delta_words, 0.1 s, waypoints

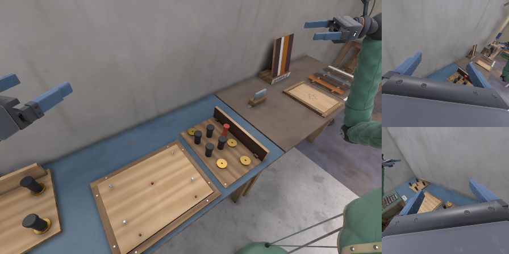R 442 220 683, -97 16 17, 18 2 98, 110. L -285 204 287, 22 13 97, 97 -2 -22, 110. Base. Camera 795, 2 74 68, 100 -3 0

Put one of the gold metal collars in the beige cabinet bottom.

R left 2 up 3 near 6 tipaway 0 L left 2 near 6 tipaway 0 B501568416
